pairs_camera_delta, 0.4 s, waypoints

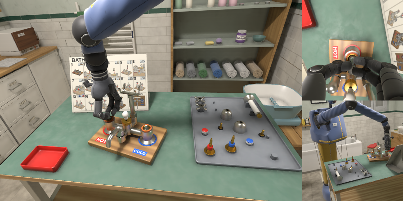R -177 62 747, 6 83 55, 40 -52 76, 0, tips 0 -12 158, 15 11 160, -15 9 159. Base. Camera 552, -6 -84 -54

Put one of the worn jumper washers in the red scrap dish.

position x=-18 y=-15 z=-20 rotation rx=+0.4 ry=+7.1 rz=+4.8 thumb thumb_x=+0 thumb_y=+3 thumb_z=-1 index index_x=+0 index_y=-4 index_z=-2 middle middle_x=+0 middle_y=-2 middle_z=-1 | base forward=+0 left=+0 turn_left=+0.0
